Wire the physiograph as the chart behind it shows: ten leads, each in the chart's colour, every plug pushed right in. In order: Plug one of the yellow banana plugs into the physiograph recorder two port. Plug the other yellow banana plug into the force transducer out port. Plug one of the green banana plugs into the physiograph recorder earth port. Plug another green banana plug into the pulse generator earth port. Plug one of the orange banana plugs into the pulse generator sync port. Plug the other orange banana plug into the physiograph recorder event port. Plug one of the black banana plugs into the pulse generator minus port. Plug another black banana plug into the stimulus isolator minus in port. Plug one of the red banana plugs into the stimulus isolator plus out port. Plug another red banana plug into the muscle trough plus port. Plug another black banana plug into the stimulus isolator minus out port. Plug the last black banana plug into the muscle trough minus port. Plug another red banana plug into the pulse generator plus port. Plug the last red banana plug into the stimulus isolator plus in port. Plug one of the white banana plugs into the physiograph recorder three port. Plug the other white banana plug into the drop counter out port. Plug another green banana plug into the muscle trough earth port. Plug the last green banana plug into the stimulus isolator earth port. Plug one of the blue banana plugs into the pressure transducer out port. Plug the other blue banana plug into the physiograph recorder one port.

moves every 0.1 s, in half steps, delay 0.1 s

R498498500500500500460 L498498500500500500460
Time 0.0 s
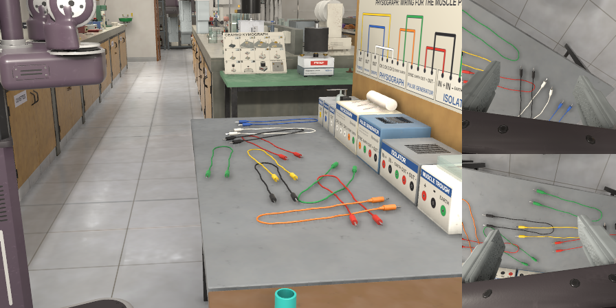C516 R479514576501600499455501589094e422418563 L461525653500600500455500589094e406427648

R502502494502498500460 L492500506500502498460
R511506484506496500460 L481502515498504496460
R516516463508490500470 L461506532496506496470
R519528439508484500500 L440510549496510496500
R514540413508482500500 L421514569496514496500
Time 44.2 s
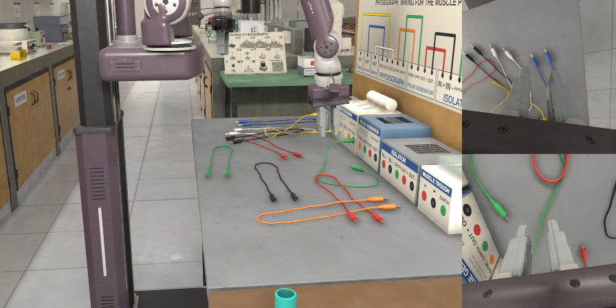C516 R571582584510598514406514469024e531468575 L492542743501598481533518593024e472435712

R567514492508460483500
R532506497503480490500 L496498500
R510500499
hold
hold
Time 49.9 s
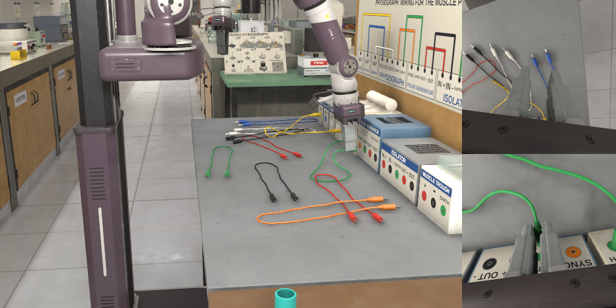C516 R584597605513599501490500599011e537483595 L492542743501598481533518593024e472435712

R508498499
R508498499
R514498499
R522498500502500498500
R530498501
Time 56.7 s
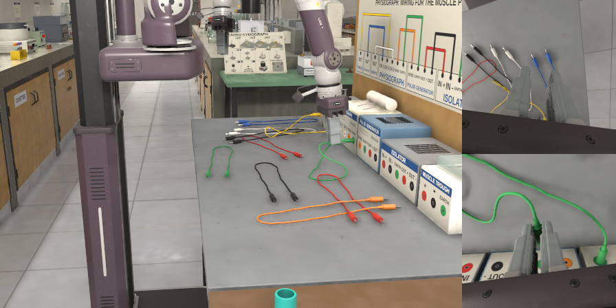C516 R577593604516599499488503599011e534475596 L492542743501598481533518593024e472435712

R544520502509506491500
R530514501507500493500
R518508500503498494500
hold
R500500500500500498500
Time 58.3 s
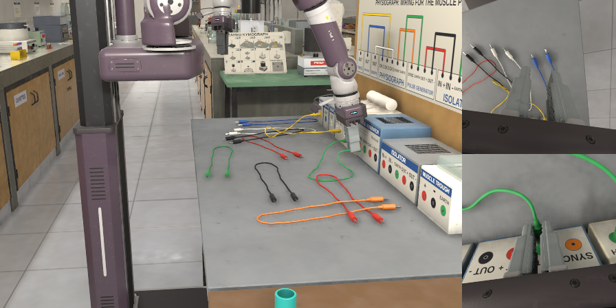C516 R587596605520598502490500599011e537484595 L492542743501598481533518593024e472435712

R522498502
R526498503501500494500
R526498503
R528498503
hold
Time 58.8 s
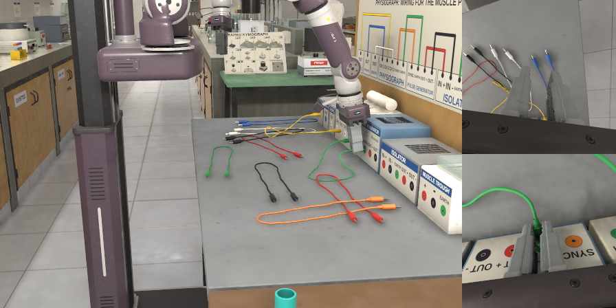C516 R588597605519598502490500599011e538485595 L491542743501598481533518593024e472435712

hold
R518498502
R512498501
R510498501
hold
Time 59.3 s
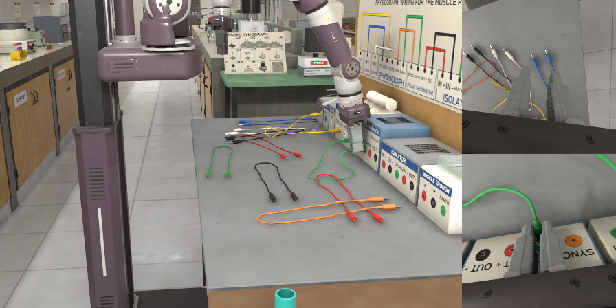C516 R589597605520598502490500599011e537484595 L492542743501598481533518593024e472435712

hold
R516498502502500500500
R520496502502500502500
R524498502500500500500
R526498503
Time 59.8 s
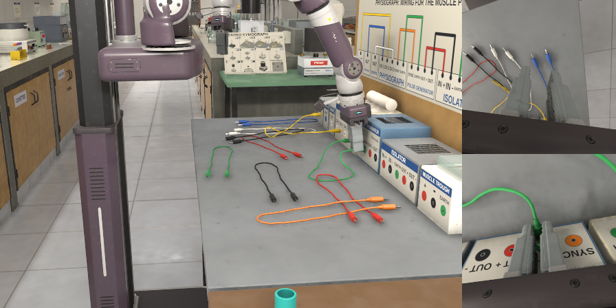C516 R589596605516599502490500599011e538486595 L492542743501598481533518593024e472435712

R520498502
R520498502
hold
hold
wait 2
R510498501
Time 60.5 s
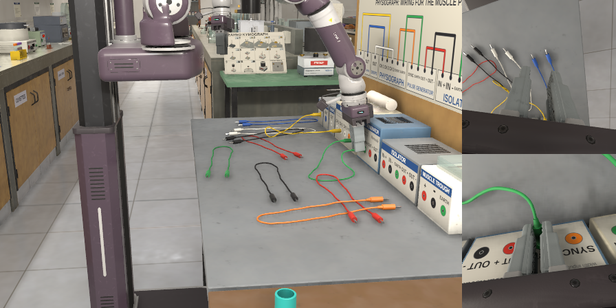C516 R590596605516599501490500599011e538487595 L491542743501598481533518593024e472435712

R502498498
hold
R500498500
hold
hold
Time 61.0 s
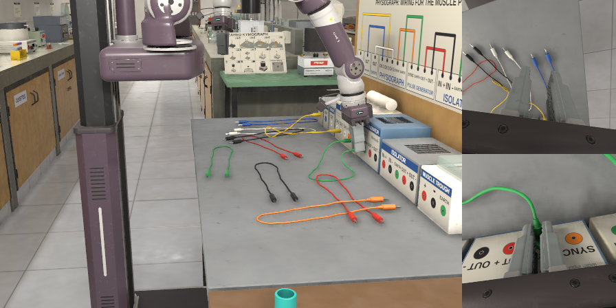C516 R590597605517598502490500599011e538485595 L492542743501598481533518593024e472435712

R500498500502500500512
R498496500
R496484498
R493470493500500500500
R488450475500500502500
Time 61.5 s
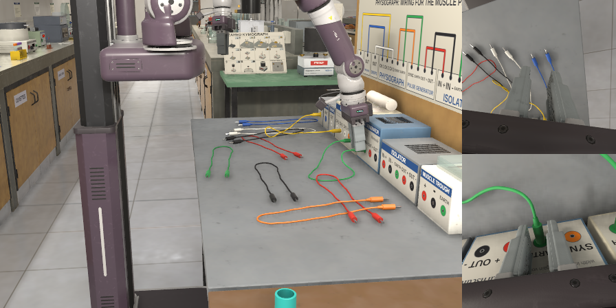C516 R589593605517598502490500599023e537482594 L492542743501598481533518593024e472435712

R485442450
R486454412500498504500
R489474382
R493490369500496504500
R493496367500494504500
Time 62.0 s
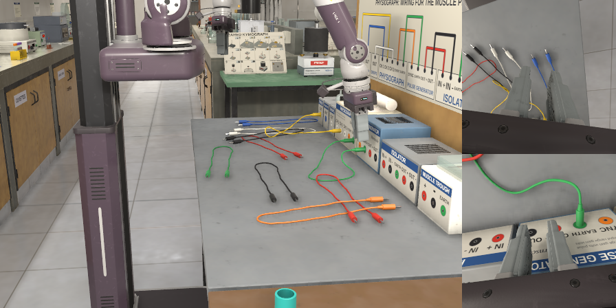C516 R587584582515599502488499599023e536471579 L492542743501598481533518593024e472435712

R491498364500494504500
R491500366498494502500
R489504368498494502500
R487506366498494504500
R488508374
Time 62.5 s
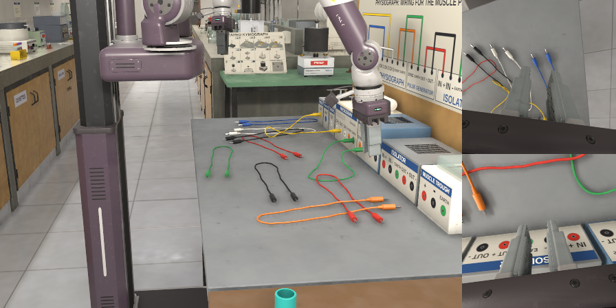C516 R584585548512599503482499598023e535474557 L492542743501598481533518593024e472435712

R489508386498496502500
R492504417498496502500
R493502447498496500500
R496500476
hold
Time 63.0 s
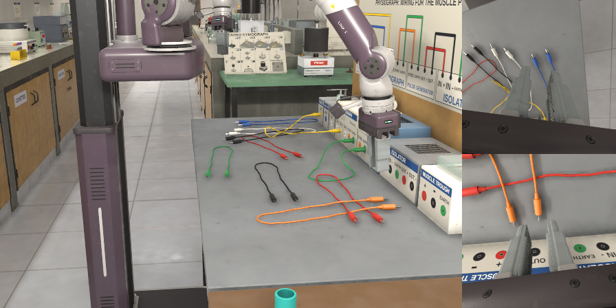C516 R582586529511599503479499598023e533478546 L492542743501598481533518593024e472435712

hold
R498498500
hold
hold
R496518502500504500500
R494540503500508500500
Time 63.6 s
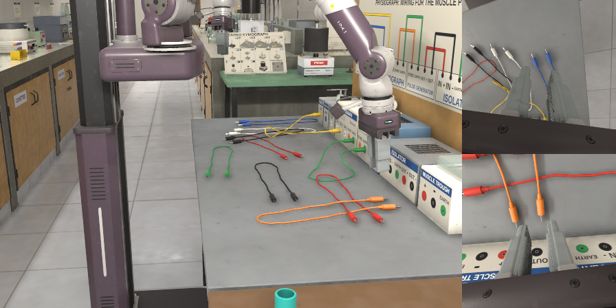C516 R582587529511599502480500598023e533479546 L492542743501598481533518593024e472435712

R494558503500510500500
R494566501500510500500
R494562501500508500500
R496552502
R498534502500502498500
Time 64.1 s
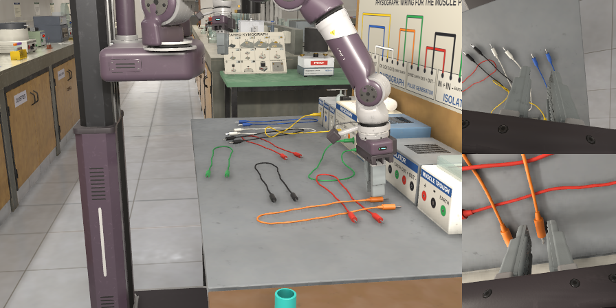C516 R581603529510599502487500599023e535492546 L492542743501598481533518593024e472435712

R498518500
R498508500
R498504500500500500477
R498502500
hold
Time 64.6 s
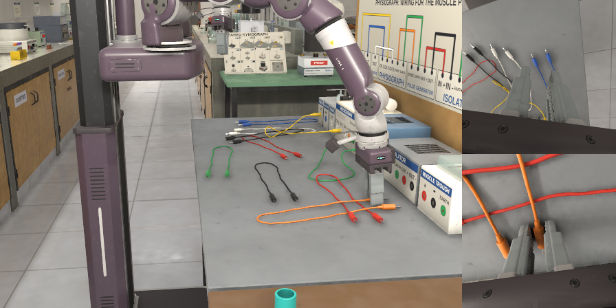C516 R581606529511599502488500599011e535495546 L492542743501598481533518593024e472435712

hold
R498500500
R498488500
R498468500
R498434500
R498404500
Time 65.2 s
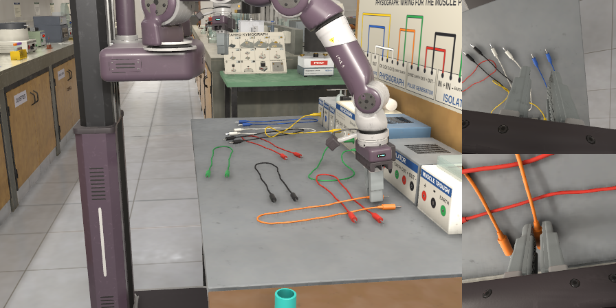C516 R581601529511599502488500599011e534488546 L492542743501598481533518593024e472435712

R498378500
R498364500
R498358500
R498358500
R496358502
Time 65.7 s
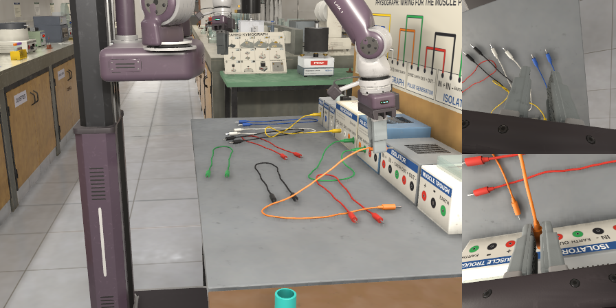C516 R581568529512599501488500599011e527461549 L492542743501598481533518593024e472435712

R493362511
R479392546
R463432587
R455482612500502502500
R452522622
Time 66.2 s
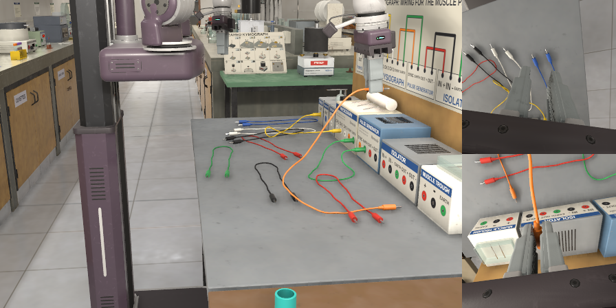C516 R576542541511599501488500599011e517442560 L492542743501598481533518593024e472435712

R456550624e504488559 Le500502500
R462558623
R472562622
R478568622
R488570619
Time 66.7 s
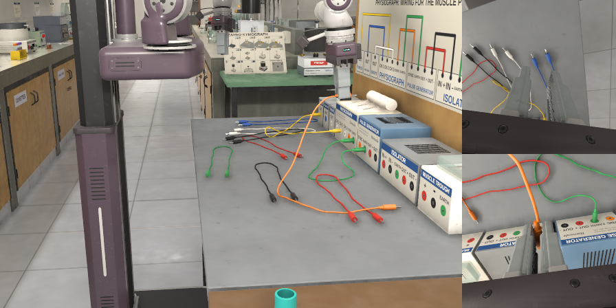C516 R568556574511599500489501599011e521444577 L492542743501598481533518593024e472435712

R496574620
R505578617
R513582612502500498500
R526590603
R538592586
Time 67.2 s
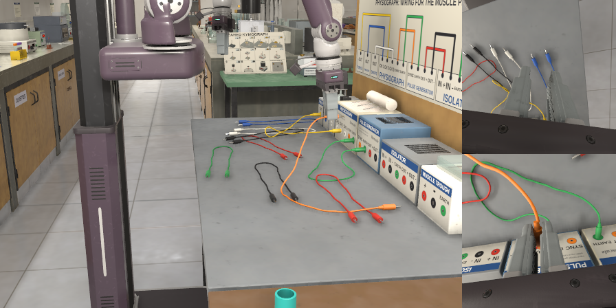C516 R571579607510599500489501599011e529463596 L492542743501598481533518593024e472435712

R547586557
R548572527
R537550510
R524530502
R510512501
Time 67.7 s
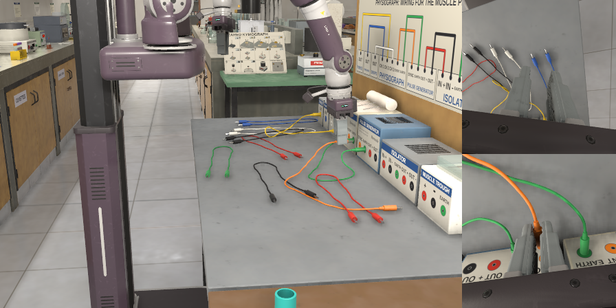C516 R581596615510599501489500599011e535483601 L492542743501598481533518593024e472435712

R502502500
hold
R498500498500502500500
hold
hold
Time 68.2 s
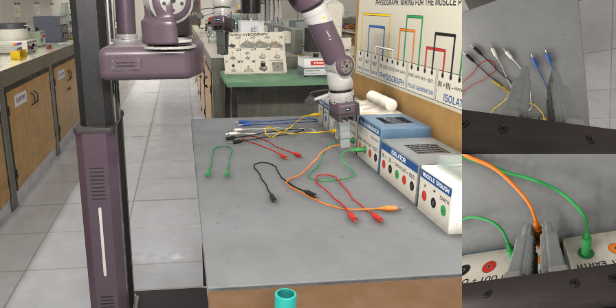C516 R582597615511599501490500599011e535484601 L492542743501598481533518593024e472435712

R506500501
R512500501500500502500
R514500499
R512500499
R514498499
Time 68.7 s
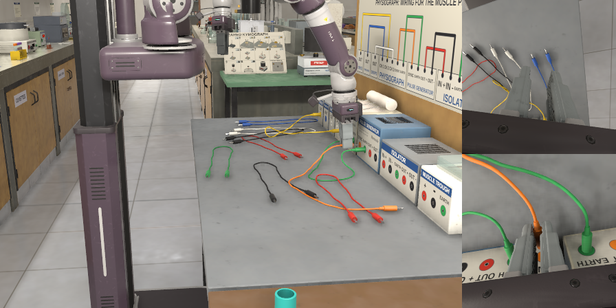C516 R584597616510600501490500599011e536487601 L492542743501598481533518593024e472435712

R518496502
R520498502
R522498502
R520498502502498496500
R522498502
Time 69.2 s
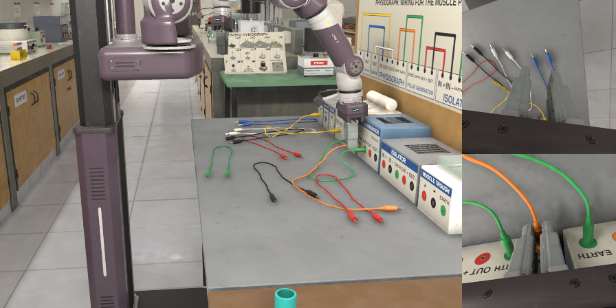C516 R587597616509600501490500599011e537490601 L492542743501598481533518593024e472435712

R522498502501500494500
R518496502
hold
R516496502502500496500
R508496501
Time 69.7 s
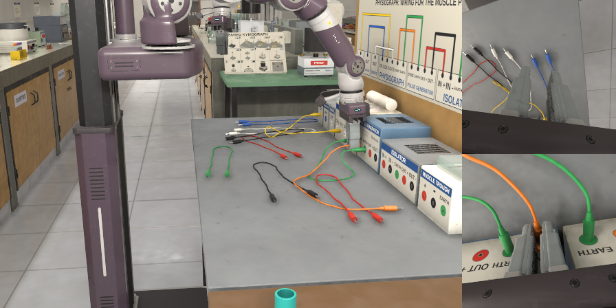C516 R588597616509600500490501599011e537491601 L492542743501598481533518593024e472435712

R502496500
R500496500
hold
hold
hold
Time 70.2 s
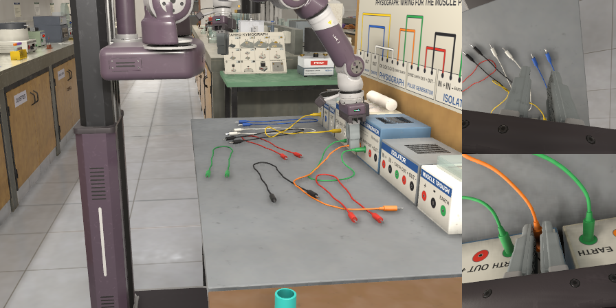C516 R588597616511599501490500599011e537489601 L492542743501598481533518593024e472435712

R500496500500500500513
hold
hold
hold
R496490498
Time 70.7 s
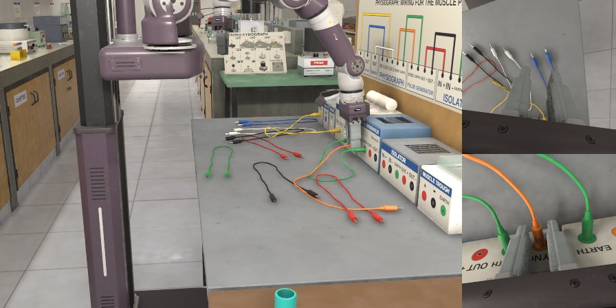C516 R589597616510599501490500599024e537489601 L492542743501598481533518593024e472435712

R492478497
R490460483
R488444455
R490444419
R495462383
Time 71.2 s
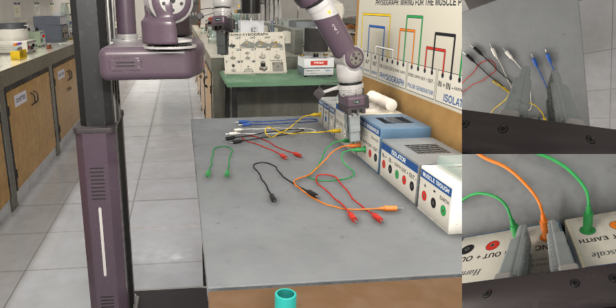C516 R587588610511599501490500599024e536477596 L492542743501598481533518593024e472435712

R499480361500502500500
R502490354500504500500
R500494353500506502500
R498498355500506502500
R498498353498506500500
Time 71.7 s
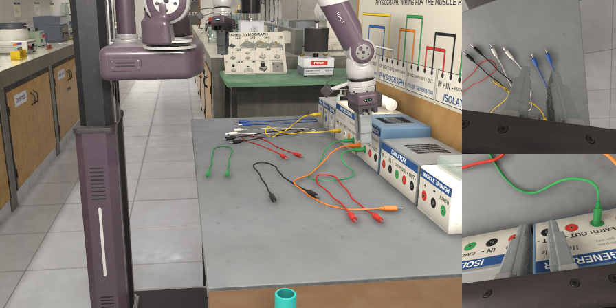C516 R587584574511599502493499600024e537473572 L492542743501598481533518593024e472435712

R498502353498506500500
R496504353498506500500
R496504355
R496504359498504500500
R497506369500506500500
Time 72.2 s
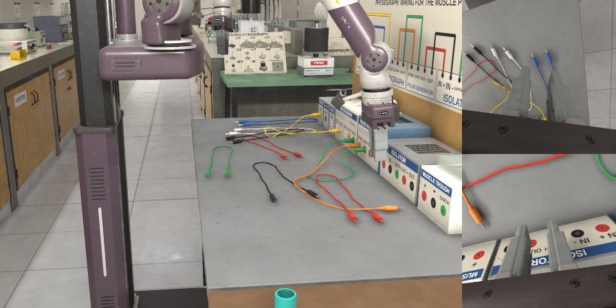C516 R586585537511599501497499600024e534478550 L492542743501598481533518593024e472435712

R495506391500506500500
R495502427498504500500
R498500460
hold
R498498496
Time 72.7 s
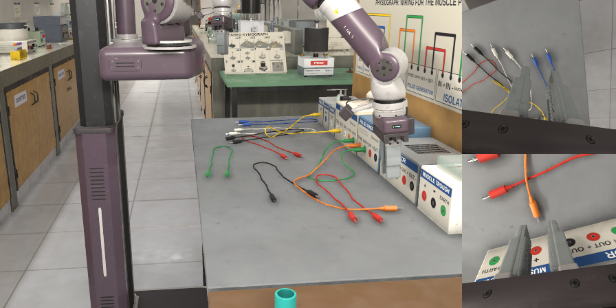C516 R585586516510599501500499600024e532484541 L492542743501598481533518593024e472435712

R498498500
hold
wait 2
R498498502
hold
hold
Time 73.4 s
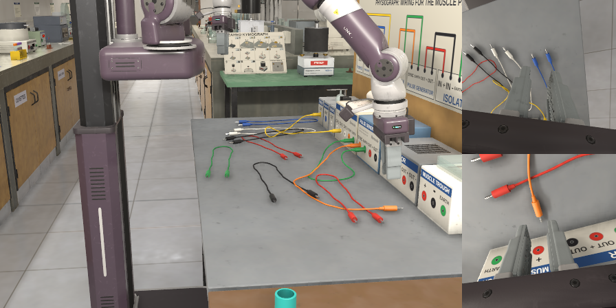C516 R585586516510599500500500600024e532484541 L492542743501598481533518593024e472435712

hold
R498518500500496498500
R498538498500490498500
R496556498500486500500
R496566498500488500500
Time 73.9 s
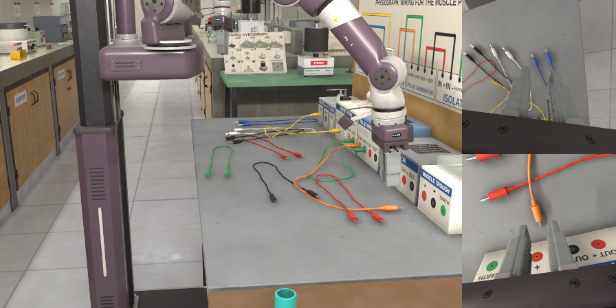C516 R585593516510599501494500600024e533491540 L492542743501598481533518593024e472435712

R496564498500492500500
R496552498498494498500
R498534500
R498518500
R498508500500500500500
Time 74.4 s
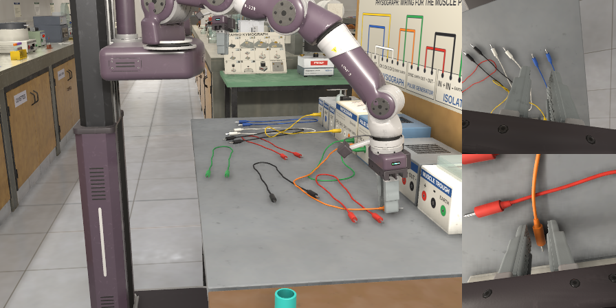C516 R585606516511599501489500599024e532503540 L492542743501598481533518593024e472435712

R500502500500500500476
hold
hold
hold
R498498502
R495488508
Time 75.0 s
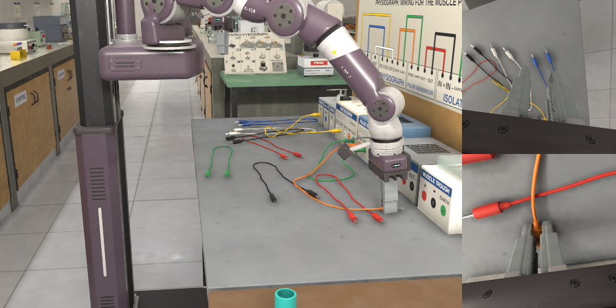C516 R585606516511599501489500599011e532503540 L492542743501598481533518593024e472435712

R494470516
R495440532
R491414551
R487400571
R485396593
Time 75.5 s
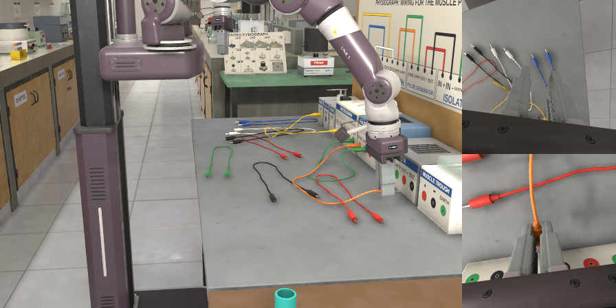C516 R584590526512599500489501599011e533482546 L492542743501598481533518593024e472435712

R483410611
R480430625
R479448637
R478460639
R478476641
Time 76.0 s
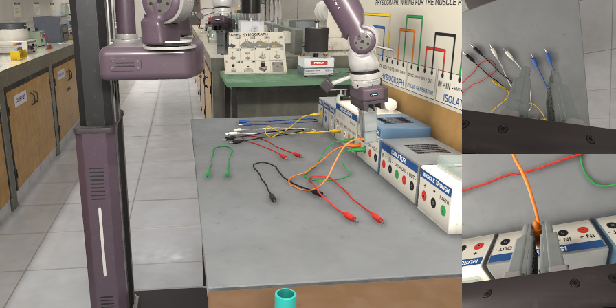C516 R579572559512599500489501599011e530461566 L492542743501598481533518593024e472435712

R478488645
R480502645
R480512643
R478524643
R478532643
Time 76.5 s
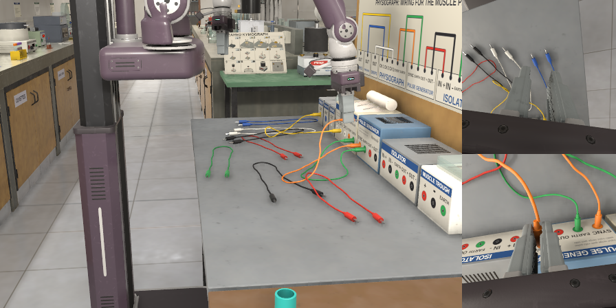C516 R575573593511599501489501599011e529460590 L492542743501598481533518593024e472435712

R480538639502500500500
R485542637
R491550636
R499558629e502574583 Le500502500
R517560594
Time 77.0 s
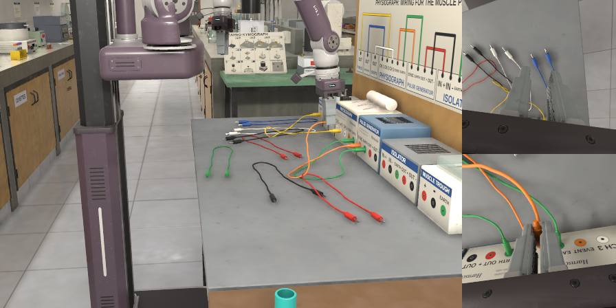C516 R572585630510599500489501599011e528474612 L492542743501598481533518593024e472435712

R533558555
R534546525
R525530508
R514512501
hold
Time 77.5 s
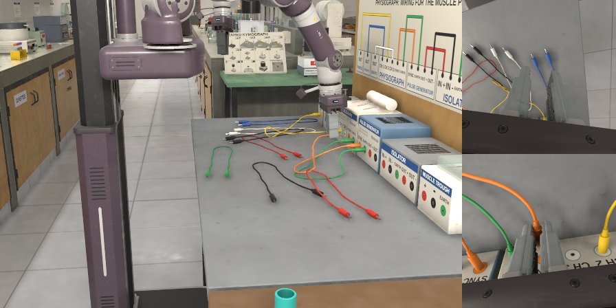C516 R579596641511599501489500599011e530490616 L492542743501598481533518593024e472435712

hold
hold
hold
hold
R498498496
R498498496
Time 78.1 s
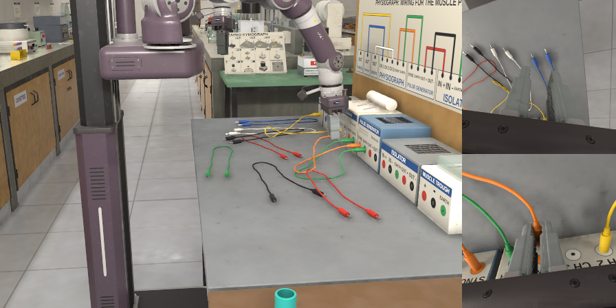C516 R579597641511599501489500599011e531490616 L492542743501598481533518593024e472435712

hold
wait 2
R506500499500500496500
R514502499501500492500
R516502500
R514498499
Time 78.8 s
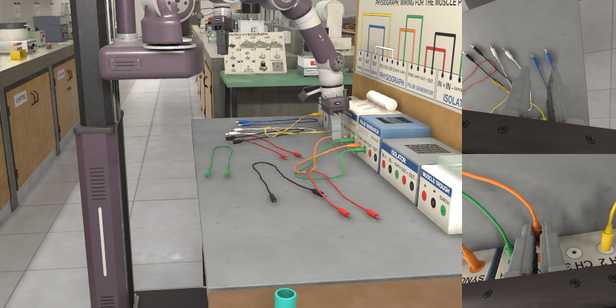C516 R581597641514599502489500599011e531491616 L492542743501598481533518593024e472435712

R514498499
R516498500
R518498500500500498500
R522498502
R520498502502500496500
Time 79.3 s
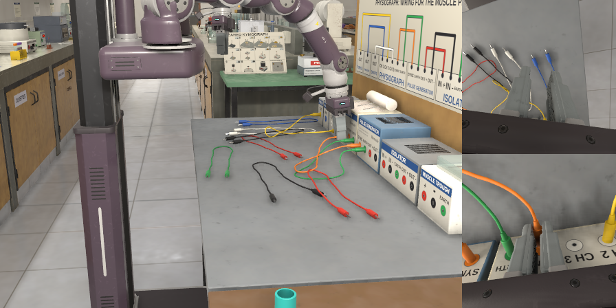C516 R585597641514599501489500599011e532495615 L492542743501598481533518593024e472435712

R522498502
R522498502
R516498502500500496500
hold
hold
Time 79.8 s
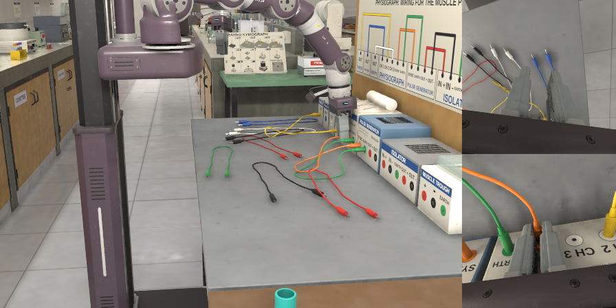C516 R587597641514599501489500599011e532497615 L491542743501598481533518593024e472435712

R508498501
R502498498
R500496498
hold
R500496498500500500500
